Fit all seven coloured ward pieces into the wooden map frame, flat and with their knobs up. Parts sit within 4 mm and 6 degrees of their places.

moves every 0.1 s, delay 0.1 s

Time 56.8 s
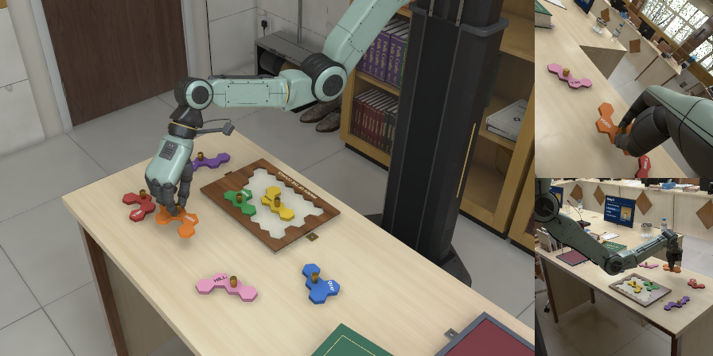C538 R448716507499600499449499414003t519539648i522569650m508553577r486550569e534674575

R535492525500503499500m500501499r500502499
R538495529500504499500
R541497531501504499500
R545499533501504499500
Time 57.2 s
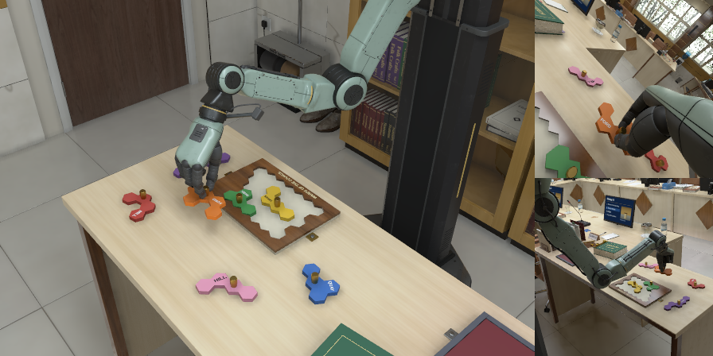C538 R464713519499600499444498417003t519539648i522569650m508554576r486552568e550685584

R546500534500505499500
R546501534500505499500
R546501534500504499500
R545503533501504499500
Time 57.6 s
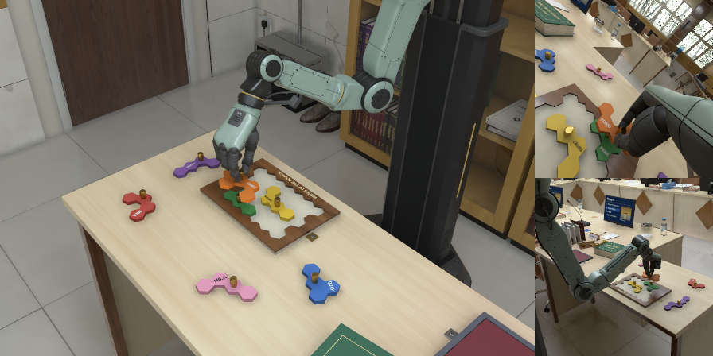C538 R485713534499600498438498421003t519539648i522569650m508554576r486552568e571693595

R541506530501504499500
R535512526500504499500
R527517520500503500500
R516520512
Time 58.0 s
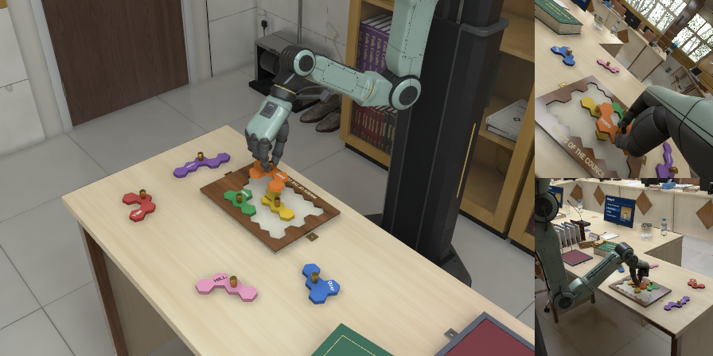C538 R501717545498600498434497425003t519539648i522569650m508554576r486552568e590695604

R508519506
R503515502501500499500
R500509500
hold
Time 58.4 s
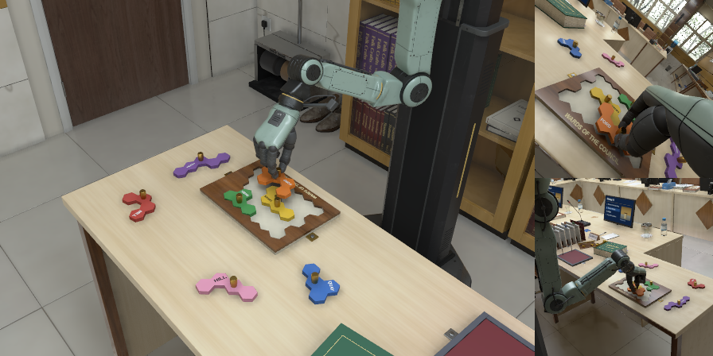C538 R503724547499600499434498425003t519539648i522569650m508554576r486552568e595694606

hold
R500500500499501500500
R499500499498502499500
R499501500
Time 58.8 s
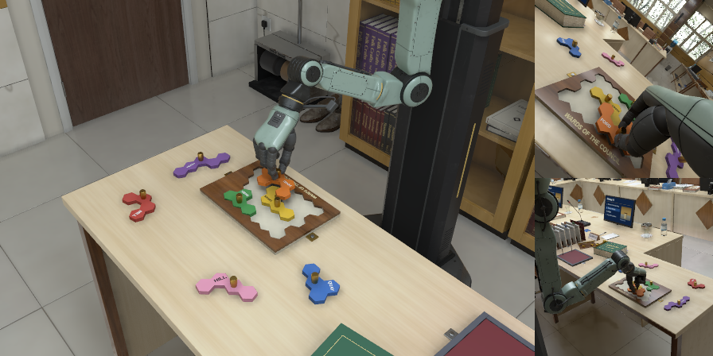C538 R503724547499600497433498426003t519539648i522569650m508554576r486552568e595694606

R500503500
R501505500
R500505500t503512497i502489497
R500505500
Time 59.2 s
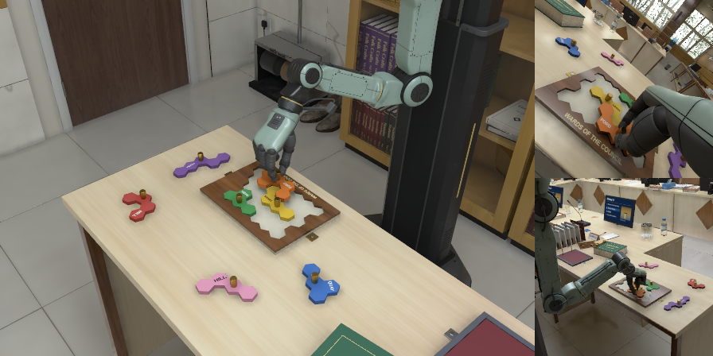C538 R502726547500600497432498426003t519539648i522569650m508554576r486552568e595694606

R500506500
R500505500500501500500
R500503500
R501502500500501500500
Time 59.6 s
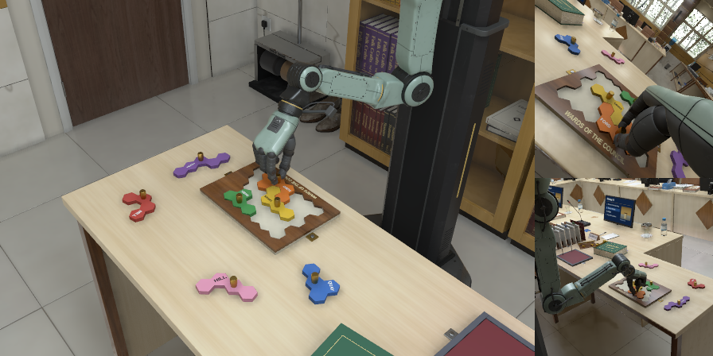C538 R502728547500600497432498427003t520539648i522569650m508554576r486552568e596694606

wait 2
R500500500t501509498i501491497
Rt500503499i500497499
Rt500499500i500501500
hold
R500499501i500501500
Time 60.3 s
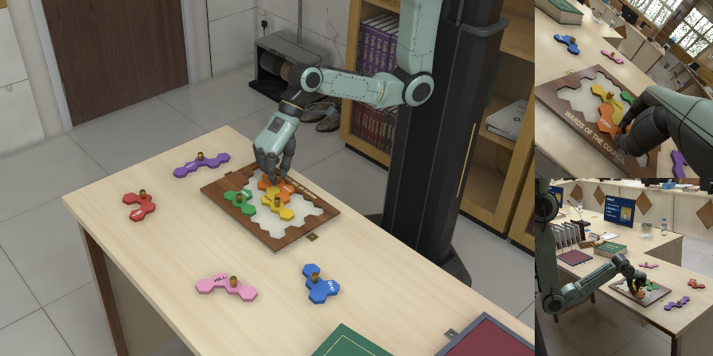C538 R503728547500600497431498427005t519538648i522570651m508554576r486552568e596694606

R500498500t501499500i500501500
R500495500t501497500i500503500
R499490500t500493500i499508500m500499503r500498503
R496482502i499508499m500497505r500497507
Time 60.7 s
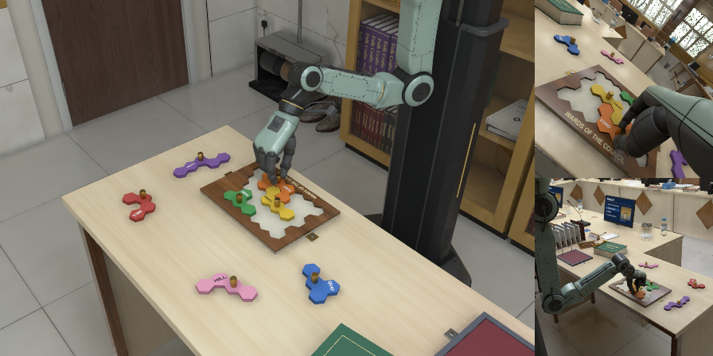C538 R503726547500600497431498427009t520536648i522572651m508554576r486552568e595694606

R491477505t500497500m500499509r500497508
R480479511501501500500t500501500i499502500m500501506r500499507
R469483516m500500504r500500505
R460491521501501500500m500500503r500500503
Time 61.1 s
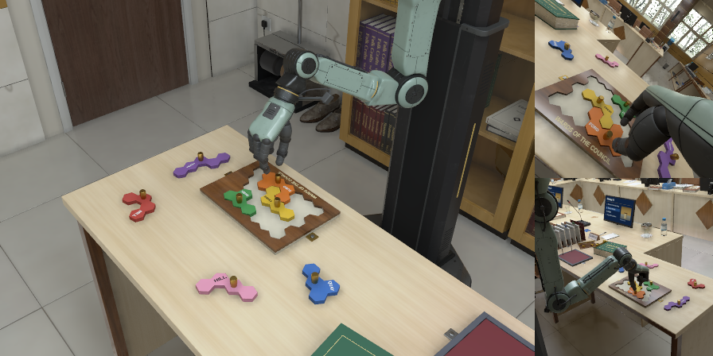C538 R496717550499600498431498428015t520532649i521580650m508553585r486549577e587695603

R453497525501502500500
R451499526m500500503
R451500526501502500500r500500501
R452502526501503500500m499501502
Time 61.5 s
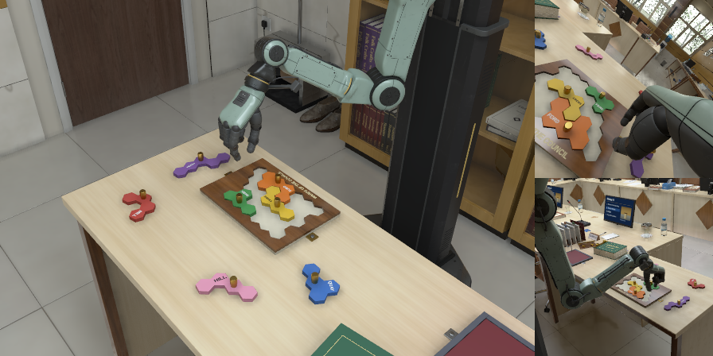C538 R476716562500600498429499429014t520532649i520580650m508552588r486549579e569693600

R455503525
R461505521501502501500
R467508517
R475511513501501501500
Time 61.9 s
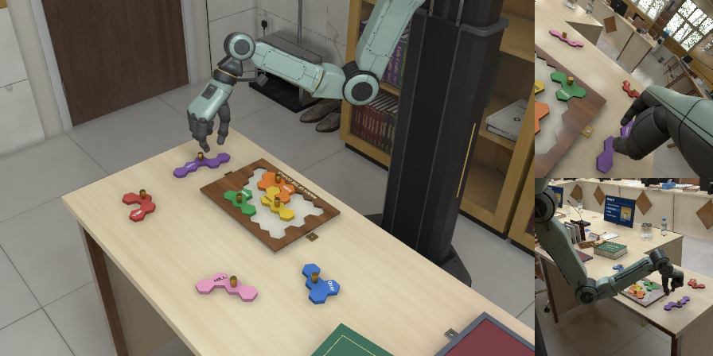C538 R457718572501600499427500432015t520533649i520580650m508553589r486549580e555689602

R483512509
R492510504
R497507501
R500504500
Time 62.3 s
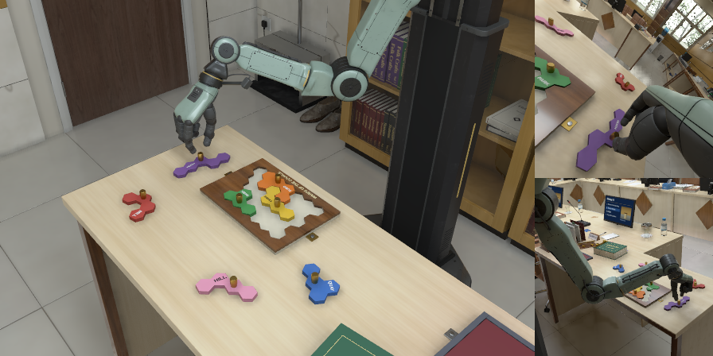C538 R450723576500600500427500432015t520533649i520580650m508553589r486549580e552688602

hold
hold
R500500500
R500501500t500501500i500497500
R500506500t500504500i501494500
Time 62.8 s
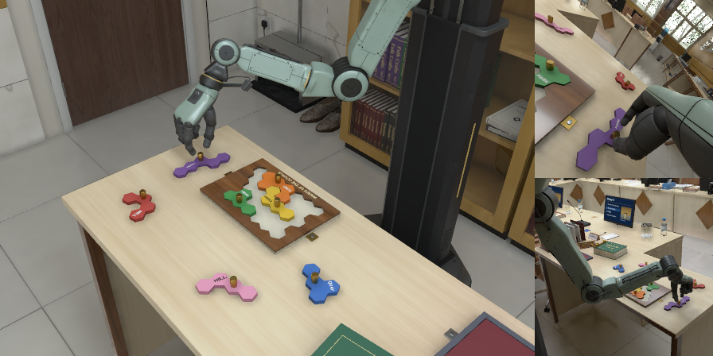C538 R450723576500600500427500432015t520533649i520580650m508553589r486549580e552688602

R500512500t500504500i501494500
R500514500t500504500i501494500
R500512500t499504500i500494500
R500509500i500494500
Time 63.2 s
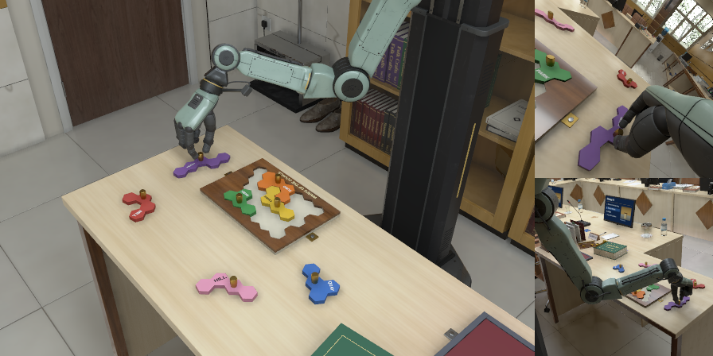C538 R450728576500600500427500432006t520537649i522572651m507553590r486549580e553688602

R500506500t500504500
R500503500t501503499i501495498r500500499
Rt501508498i501492497m501500497r500500497
Rt501512496i502487495m501500496r500500496
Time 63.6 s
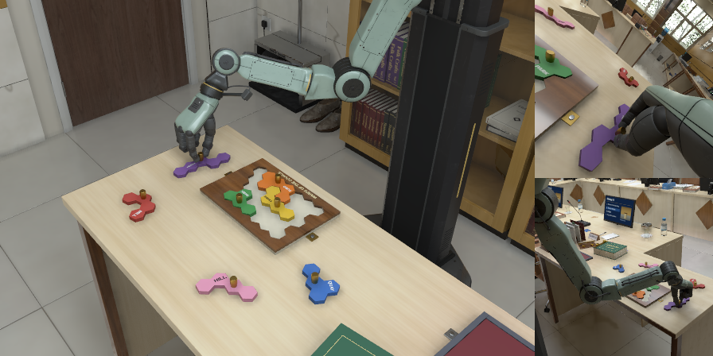C538 R450730576500600500427499432004t519538649i521570651m507553590r486549579e553688602

R501501500
R501497500t501513497i502487496m500500496r500500497
R502490498500499500500t502513497m500500496r500500497
R506481491500494500500m500500496r500500497
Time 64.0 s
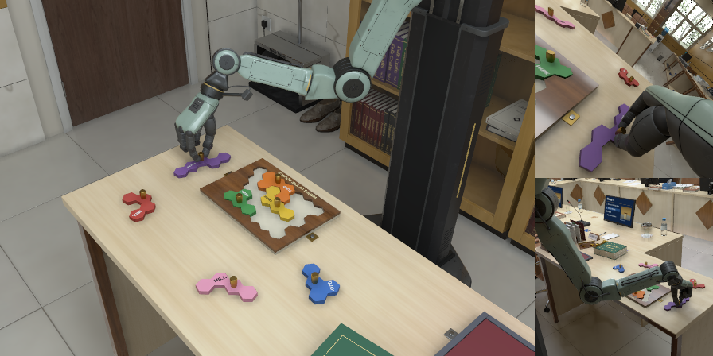C538 R450729575500600500427500432003t519539648i522569650m508553584r486549575e553688602

R511476482500488500500m500500496r500501497
R518477471500481500500m500500496r500501497
R525481461500474500500
R529487456500470499500m500500497r500501497
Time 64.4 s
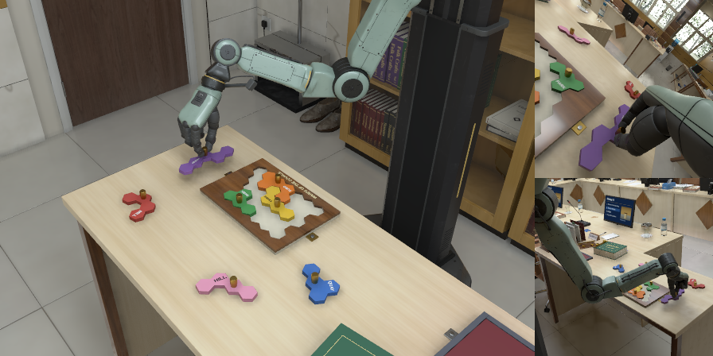C538 R456720566499600500444499417003t519539649i521569650m508553579r486550571e551687600

R530492454499469499500
R530496454499469499500m500501498r500501498
R530498454499468499500
R530500454499468499500
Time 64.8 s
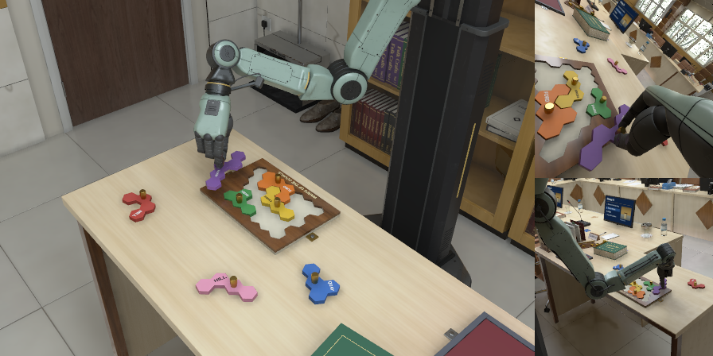C538 R469716545499600500488500401003t519539649i521569650m508554576r486551568e548685593

R529500454499469499500
R529500455499470499500
R527500458499472499500
R524502463499475499500
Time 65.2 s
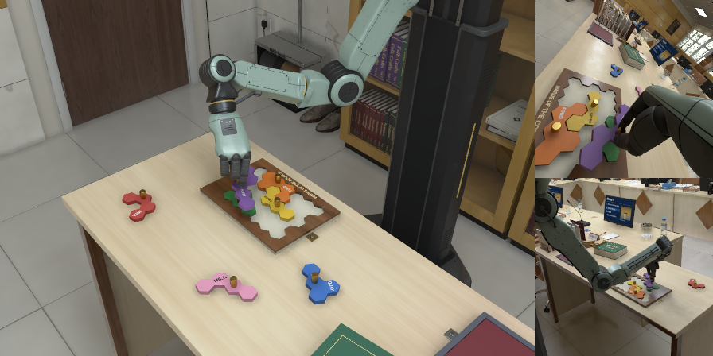C538 R482717525500600499534499406003t519539649i521569650m508554576r486551568e543681583

R520505470499479499500
R514511480499486499500
R508516488499492500500
R503515495
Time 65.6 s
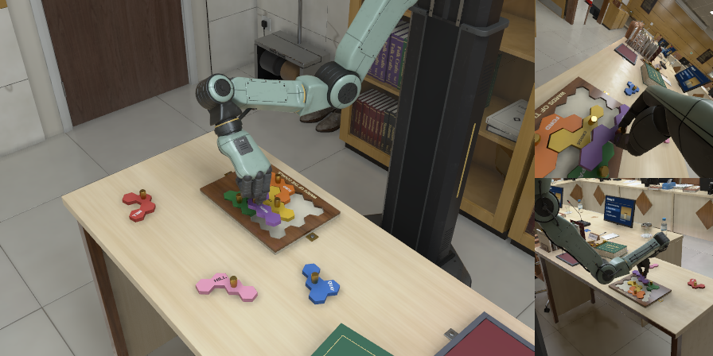C538 R490720514501600499559498419003t519539649i521569650m508554576r486551568e541679577

R501509499
R500504500
R500501500500500500500
hold
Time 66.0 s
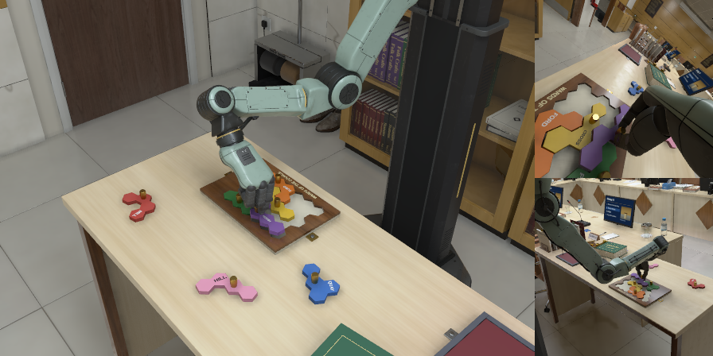C538 R490724513501600498560498420003t519539649i521569650m508554576r486551568e541679577

hold
R500499500500498499500
R501499499501496498500
R500501499
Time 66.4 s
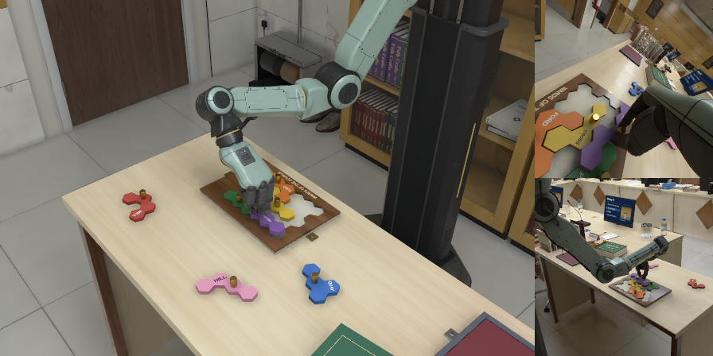C538 R490724513502600499562498422003t519539649i521569650m508554576r486551568e540678576

R500502499
R500504500
R500505500
R500506500
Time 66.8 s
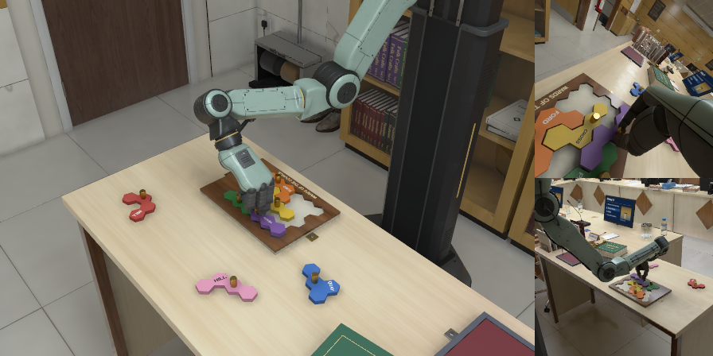C538 R490726513503600499563498422003t519539649i521569650m508554576r486551568e540678576

R500506500
R500505500
R500503500500501500500
hold
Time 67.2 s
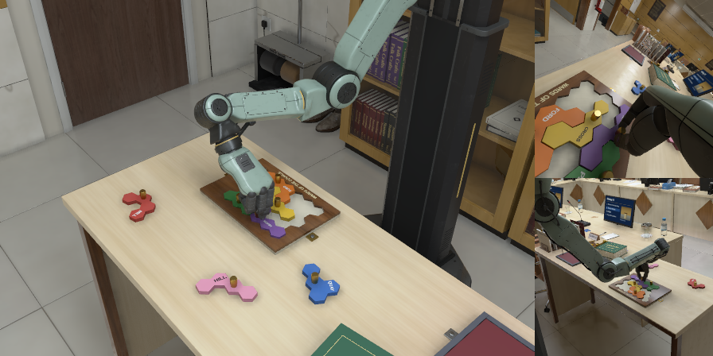C538 R490728513503600499562498422003t519539649i521569650m508554576r486551568e540678576

hold
Rt502509497i502490497r500501499
R500499500t501503499i501497499r500501500
Rt500499500i500501500r500499500
Rr500499501
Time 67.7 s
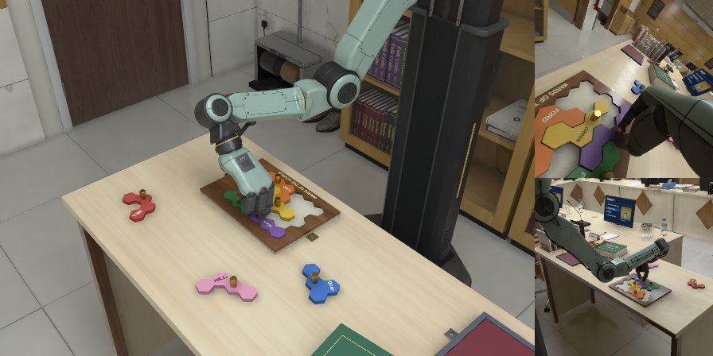C538 R490728513503600499562498422004t520539649i522570651m508554576r486552568e540678576

Rt500499500
R500498500i500501500
R500494500t500497500i499503500
R500490500t500494500i499509499m500499503r500499503
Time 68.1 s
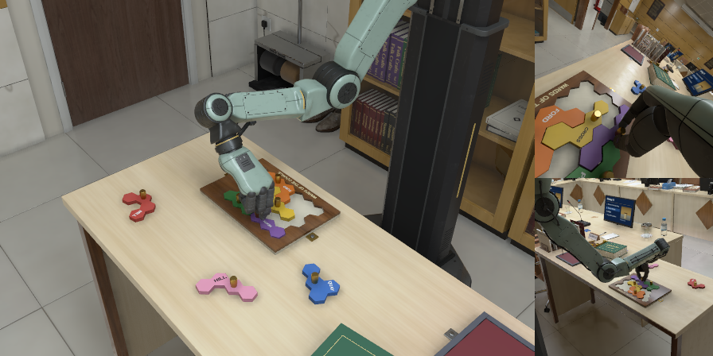C538 R490727513503600499562498422007t519537649i522571651m508554576r486551568e540678576

R502485497500499500500t500494500m500499504r500499506
R504482492500498500500t500497500m500499509r500498508
R511485482500495501500t500501500m500500506r500499506
R518489472500493500500m499501505r500499505
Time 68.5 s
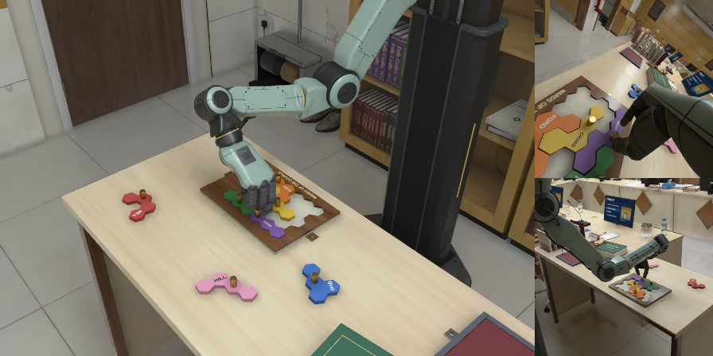C538 R492720510502600499564498423016t519531649i521580650m509553583r486549576e540677573

R523495462500491500500m499500503
R527498456500489501500i500499500m500500503
R529500453500488501500
R529500453500488500500m500500502
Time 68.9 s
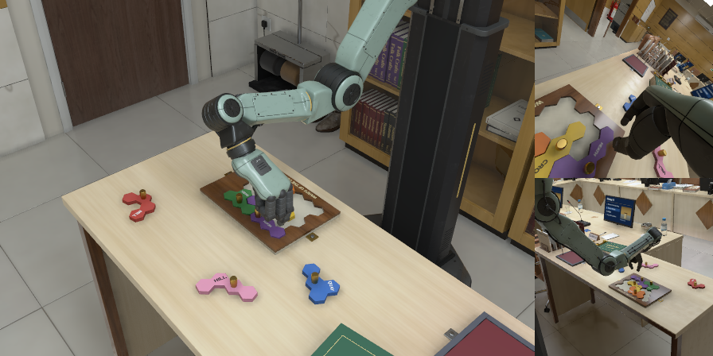C538 R503718492501600500575499434014t519533649i521580650m508553587r486548579e541672561

R528500455500488500500
R527501457499489500500m500500502
R524503462499490500500m500500501
R520505468499492501500
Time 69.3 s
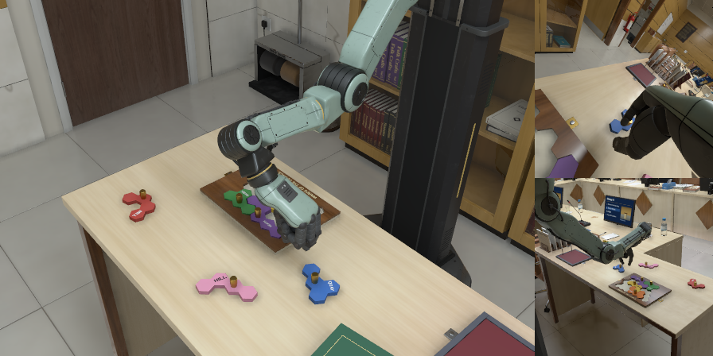C538 R515719473501600501586500449014t519533649i521579650m508553589r486548579e541663547

R515506476499494501500
R511507482499495500500
R506507490
R502506495499499500500
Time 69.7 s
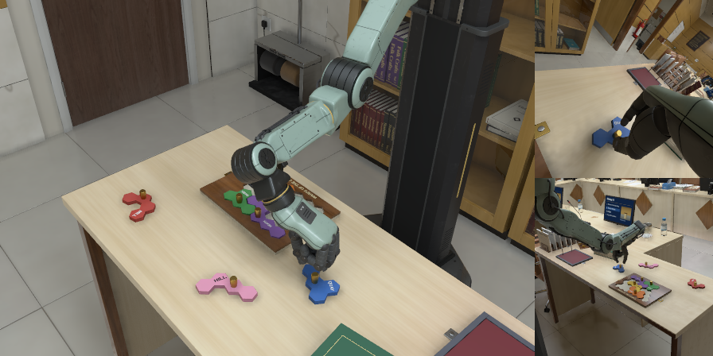C538 R521722462500600501590500457014t519533649i521579650m508553589r486548579e542656539

hold
R500500500
hold
hold
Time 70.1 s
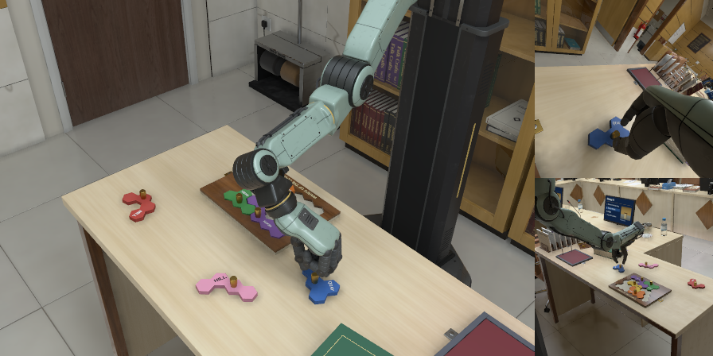C538 R521723462500600500590500457014t519533649i521579650m508553589r486548579e542656539

R499506500t500502500
R499512500t500505500i500496500
R499514500t500505500
R500513501t500505500i500496500
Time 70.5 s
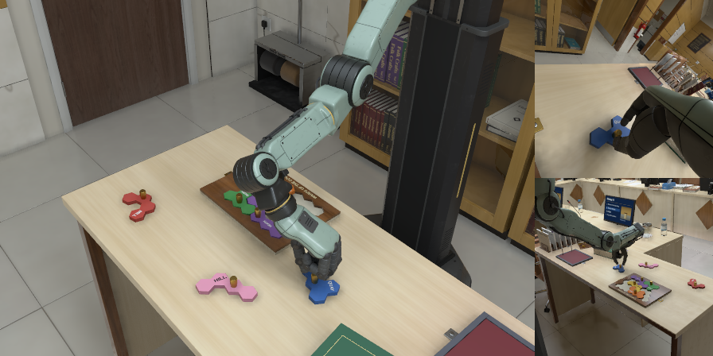C538 R521727462500600500590500457010t520536649i521577650m508553589r486548579e541655538

R500509500t500504500i500496500
R500505500t500504500i500496500
R500502500t500505500i501496500
R500502500t499500500i501495500
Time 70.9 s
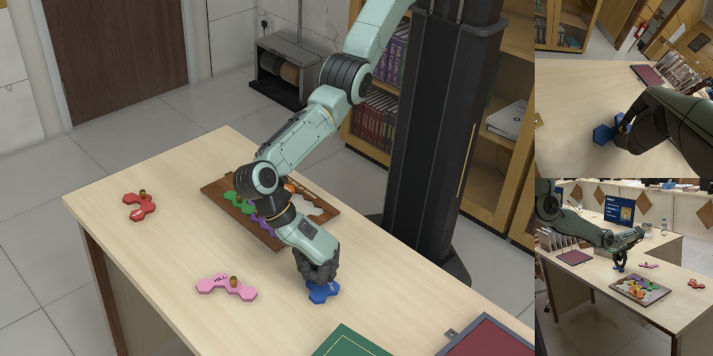C538 R521730462500600500590500457004t520540649i521573650m508553589r486548579e541654538

Rt500502500i500499500
R500502500t500507498i500495498m500500499r500500499
R500497501t501512496i501491497m500500496r500500497
R500491502500502500500t501515495i502488496r500500496
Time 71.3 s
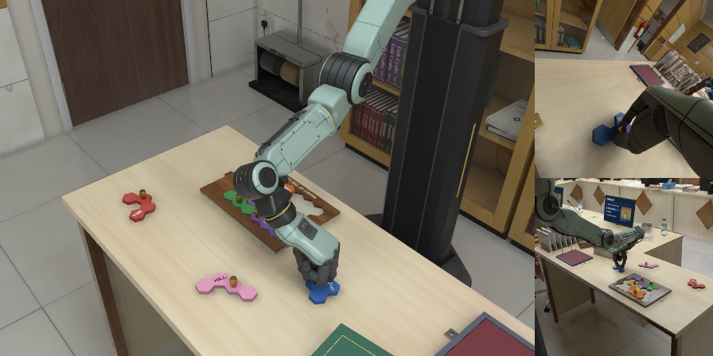C538 R521730462500600500590500457002t519541649i521572650m508553589r486548579e541654538

R499485504500506500500t501513496m500500496
R500482509501509500500i502487496m500500496r500500497
R500482510500511500500m500500496r500500497
R500485512500514500500m500500496r500501497
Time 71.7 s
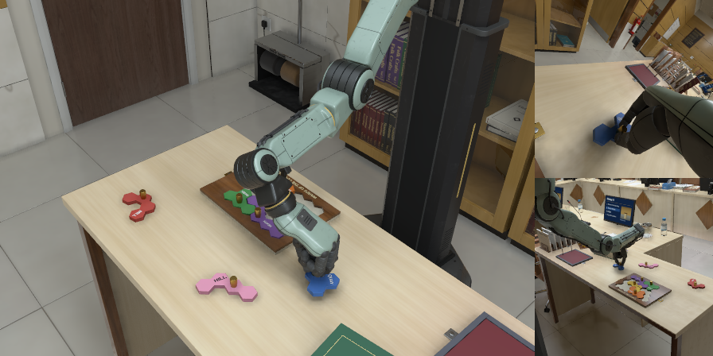C538 R521723464500600500585500448001t519542649i521572650m508553583r486548574e544664545

R500487515500516500500m500500496r500501497
R500488516500518500500
R500489518500521499500t502513496m500500497r500501497
R500491521500524499500
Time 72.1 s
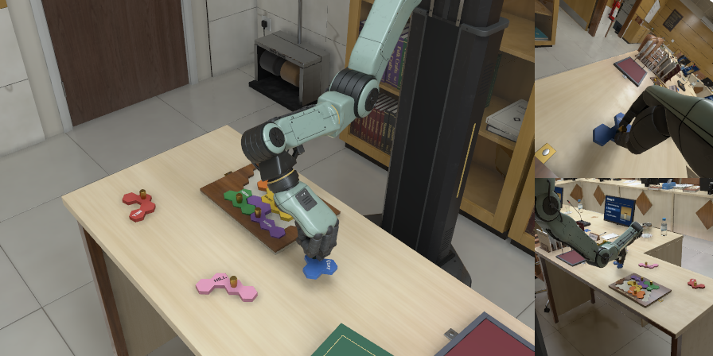C538 R521717471500600499569500427001t519542649i521572650m508553579r486549571e551675557

R499492524500527500500m500501497r500501498
R499493526500530500500
R500495527500531500500r500502499
R499497527501531500500
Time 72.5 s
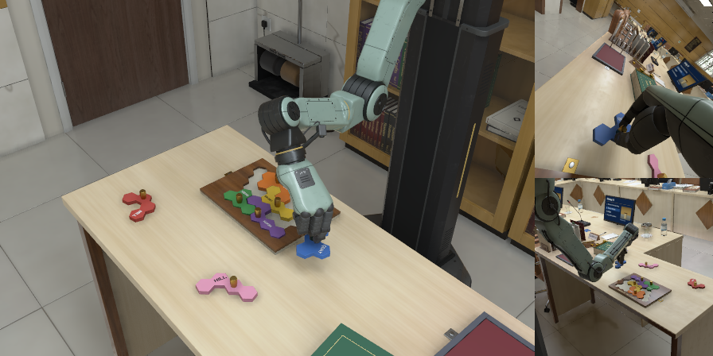C538 R521714482500600499532499405002t520542649i521572650m508554576r486551568e561686572

R499498527500531500500
R499499527500532500500
R499500528500532500500
R500500528500531500500
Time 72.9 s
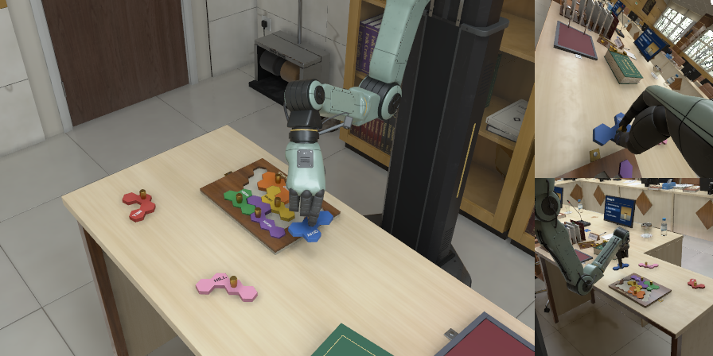C538 R520713494500600499483499402002t520542649i521572650m508554576r486552568e574692586

R500500527501531500500
R500501526501532500500
R500501527501532501500
R500501527501531501500
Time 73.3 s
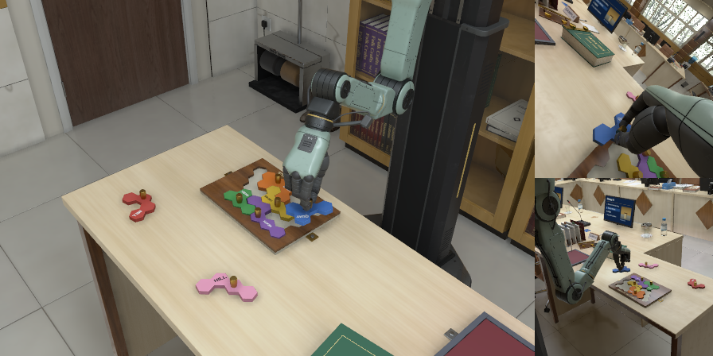C538 R520713506500600498438498422002t520542649i521572650m508554576r486552568e584694596

R499502527501531500500
R499504526501531500500
R500508524501529500500
R500511521501526500500
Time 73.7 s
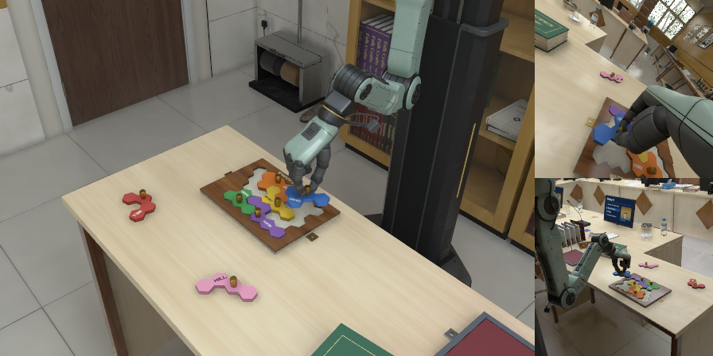C538 R520713518499600498409498459002t520542649i521572650m508554576r486552568e588695602

R500515518501521500500
R500519513502515500500
R500520509502510500500
R500515504501505500500
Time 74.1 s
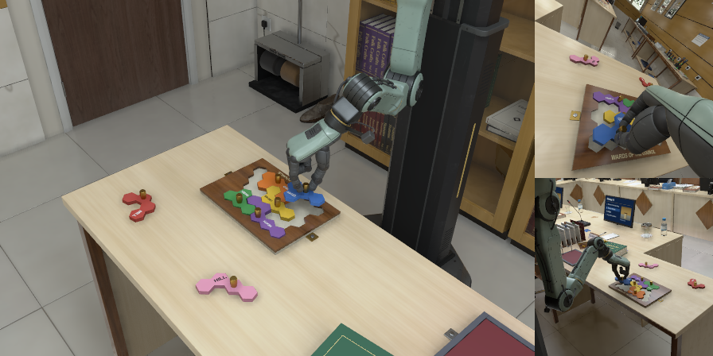C538 R520721526499600499401498487002t520542649i521572650m508554576r486552568e590695605

R500509501
hold
R500501500
hold
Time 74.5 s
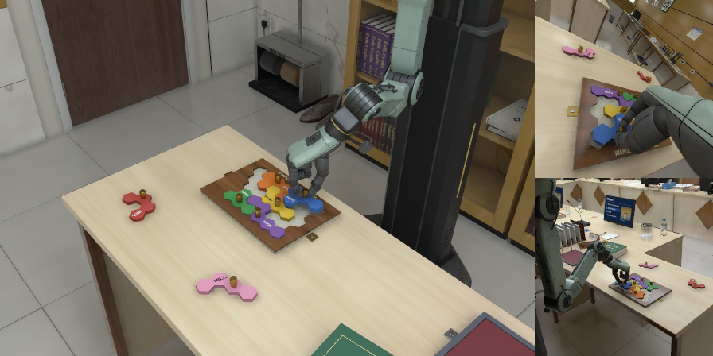C538 R520724526498600500401498490002t520542649i521572650m508554576r486552568e590695605

hold
R501500500500499502500
R503500500500498503500
R503501500
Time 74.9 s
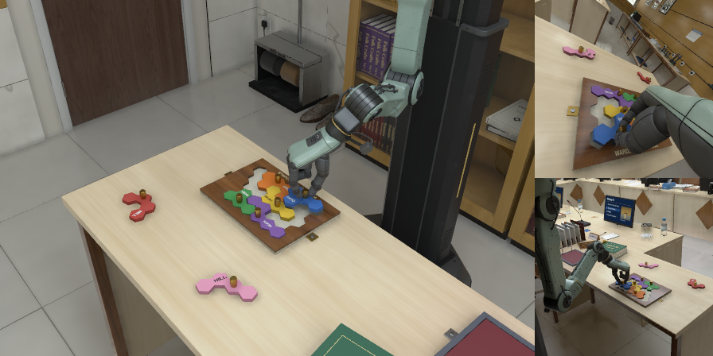C538 R520724526496600500401496488002t520542649i521572650m508554576r486552568e591695607

R501503500
R500505500
R500505500
R500505500
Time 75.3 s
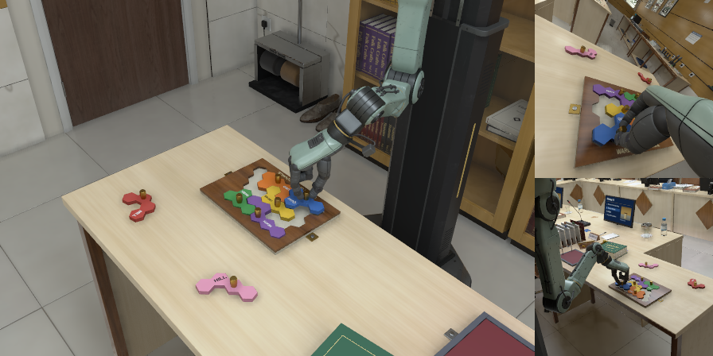C538 R521726526496600500401496488002t520542649i521572650m508554576r486552568e591695607

R500505500
R500505501
R500504501
hold
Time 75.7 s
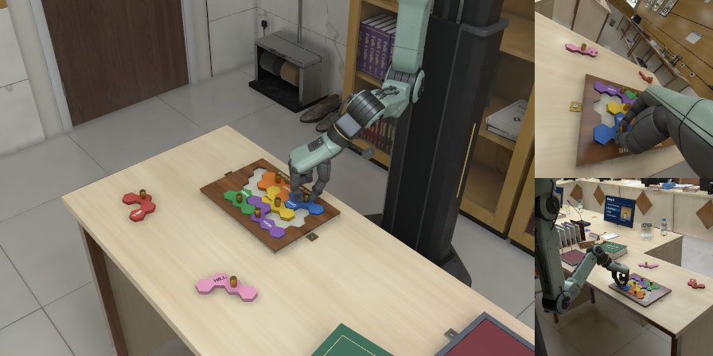C538 R520728527496600500401496488002t520542649i521572650m508554576r486552568e592694608

hold
R500500500t502509497i502491497
Rt501503499i501497499
Rt500499500i500501500
R500499500
Rt500499500
R500498500i500501500
R500494500t500497500i499503500
